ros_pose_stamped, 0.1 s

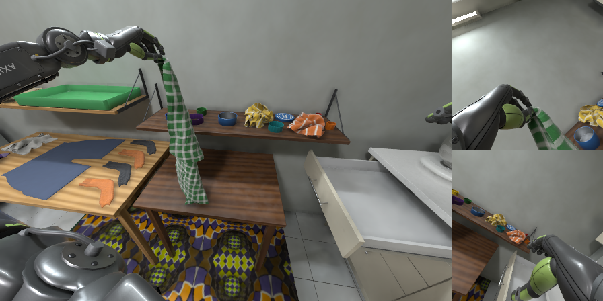R 440 -160 1333, 36 22 -91, 87 28 41, 90, tips 15 -6 124, 21 99 125, 4 99 125, -13 100 122, -28 98 106. L 476 517 1416, 81 -1 -59, -59 0 -81, 0, tips 21 -55 120, 20 -69 125, 4 -43 122, -13 -54 121, -28 -56 109. Base. Head 30 35. Camera 98 46 1453, 71 41 -57, 50 -87 0
right_pose: {position: {x: 0.4397, y: -0.1596, z: 1.3333}, orientation: {x: 0.565, y: 0.796, z: 0.199, w: 0.082}}
right_gripper: {position: 0.0903}
right_thumb: {thumb_x: 0.0146, thumb_y: -0.0059, thumb_z: 0.1241}
right_index: {index_x: 0.0209, index_y: 0.0992, index_z: 0.1252}
right_middle: {middle_x: 0.0038, middle_y: 0.0995, middle_z: 0.1252}
right_ring: {ring_x: -0.0128, ring_y: 0.0999, ring_z: 0.1216}
right_little: {little_x: -0.0282, little_y: 0.0982, little_z: 0.1056}
left_pose: {position: {x: 0.4758, y: 0.5170, z: 1.4163}, orientation: {x: -0.629, y: 0.630, z: -0.324, w: 0.320}}
left_gripper: {position: 0.0000}
left_thumb: {thumb_x: 0.0208, thumb_y: -0.0545, thumb_z: 0.1203}
left_index: {index_x: 0.0203, index_y: -0.0690, index_z: 0.1250}
left_middle: {middle_x: 0.0040, middle_y: -0.0431, middle_z: 0.1218}
left_ring: {ring_x: -0.0127, ring_y: -0.0543, ring_z: 0.1212}
left_little: {little_x: -0.0275, little_y: -0.0561, little_z: 0.1092}
base: {forward: 0.0000, left: 0.0000, turn_left: 0.000}
head: {pan: 0.525, tilt: 0.610}

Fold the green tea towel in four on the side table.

right_pose: {position: {x: 0.4395, y: -0.1597, z: 1.3333}, orientation: {x: 0.565, y: 0.796, z: 0.199, w: 0.082}}
right_gripper: {position: 0.0908}
right_thumb: {thumb_x: 0.0154, thumb_y: -0.0069, thumb_z: 0.1242}
right_middle: {middle_x: 0.0039, middle_y: 0.0995, middle_z: 0.1250}
right_ring: {ring_x: -0.0127, ring_y: 0.0991, ring_z: 0.1216}
right_little: {little_x: -0.0284, little_y: 0.0991, little_z: 0.1054}
left_pose: {position: {x: 0.4760, y: 0.5176, z: 1.4254}, orientation: {x: -0.623, y: 0.624, z: -0.333, w: 0.334}}
left_thumb: {thumb_x: 0.0188, thumb_y: -0.0733, thumb_z: 0.1090}
left_index: {index_x: 0.0202, index_y: -0.0535, index_z: 0.1206}
left_middle: {middle_x: 0.0046, middle_y: -0.0413, middle_z: 0.1201}
left_ring: {ring_x: -0.0127, ring_y: -0.0542, ring_z: 0.1213}
base: {forward: 0.0000, left: -0.0001, turn_left: 0.000}
